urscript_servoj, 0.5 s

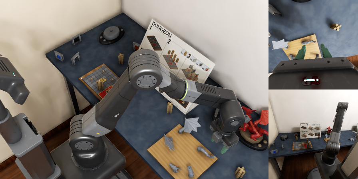R joints 37 40 74 0 66 -25, 456 -384 141, 0 0 -100, -21 -98 0, 52. Torso joints 416. Base. Camera -191 -606 1271, 40 47 -79, 75 -66 -1
servoj([0.6511, 0.6981, 1.2937, 0.0008, 1.1505, -0.4366])
rq_move(133)
set_torso([0.416])
set_base([0.000, 0.000, 0.0000])

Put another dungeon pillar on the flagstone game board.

servoj([0.7715, 0.9664, 0.9075, -0.0060, 1.2646, -0.5106])
set_base([0.000, 0.000, 0.0002])
